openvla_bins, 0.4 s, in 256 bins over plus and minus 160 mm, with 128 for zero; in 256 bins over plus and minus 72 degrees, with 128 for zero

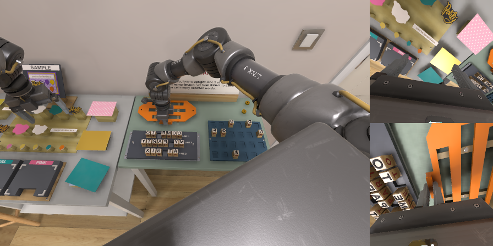R -96 -8 843, 0 57 82, 2 -82 57, 11. L -517 -31 641, 0 56 83, 92 -32 22, 110. Base. Head -28 55. Camera 716, 0 -57 -82

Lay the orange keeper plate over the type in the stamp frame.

127 134 84 128 128 128 0 128 128 128 128 128 128 255 128 128 128 128 128
